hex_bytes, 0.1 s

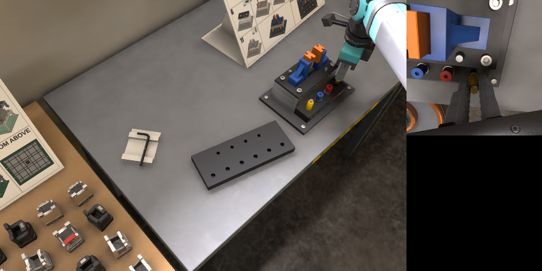R 375 737 676, 0 100 0, 47 0 88, 14. Camera 823, 0 84 54, 100 0 0

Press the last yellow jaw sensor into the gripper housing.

80180180E800800800FFF
